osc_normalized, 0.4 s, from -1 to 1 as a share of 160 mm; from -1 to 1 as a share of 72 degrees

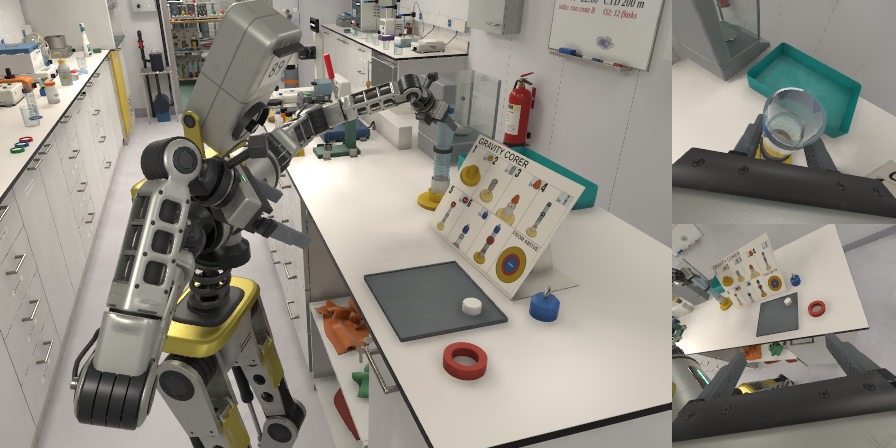R 254 -209 365, 50 62 -61, 63 -74 -24, 110. L 433 719 260, 47 61 -64, 79 -61 0, 50. Base. Camera 527 -918 726, -24 86 -45, 97 25 -2

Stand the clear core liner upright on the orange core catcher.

[0.000, 0.000, 0.000, 0.000, 0.000, 0.000, -1.00, 0.005, -0.003, -0.006, -0.002, 0.000, -0.001, -0.23, 0.000, 0.000, 0.000]
